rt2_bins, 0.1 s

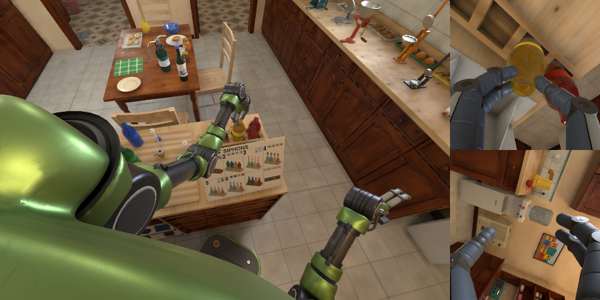R 514 -436 299, 64 -73 -24, 42 7 90, 80, tips 0 -49 146, 12 48 147, -12 48 147. L 712 249 206, -7 2 -100, 95 -31 -7, 20, tips 0 19 145, 12 -17 146, -12 -18 146. Base. Camera 98 31 934, 47 24 -85, 45 -89 0

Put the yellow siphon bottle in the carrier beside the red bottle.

0 128 128 128 128 128 128 94 128 128 128 128 128 128 128 128 128 129 128 126 128 128 128 244 128 128 128 128 128 128 128 128 128 128 128 128
